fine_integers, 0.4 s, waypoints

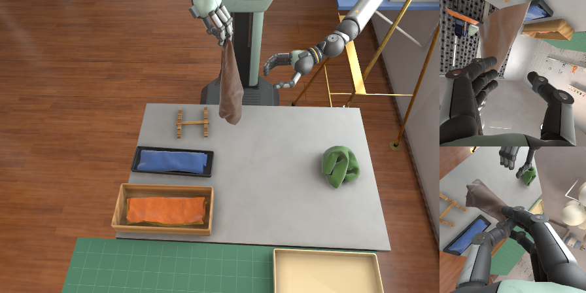R 620 -46 1208, 31 52 -79, 38 69 61, 0, tips 0 -3 144, 23 -8 143, 0 11 149, -23 -5 143. L 621 117 1041, 42 -87 -24, 85 48 -22, 50, tips 0 35 145, 23 -34 146, 0 -33 147, -23 -33 147. Base. Camera 1445 10 1870, -54 -6 -84, -6 100 -4
61970,-4625,120844,7084,27238,9214,0,0,-256,14376,2303,-799,14265,0,1088,14926,-2303,-540,14310,62058,11719,104148,8243,17381,-9372,5018,0,3458,14514,2303,-3356,14645,0,-3329,14680,-2303,-3329,14662,0,0,0

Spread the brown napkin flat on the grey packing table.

61956,-4469,120870,10685,26765,9757,0,0,1076,13593,2303,-833,14244,0,-637,14211,-2303,-569,14294,62374,11262,102465,9352,16243,-9826,5055,0,3427,14507,2303,-3372,14640,0,-3233,14676,-2303,-3232,14658,-72,67,-10
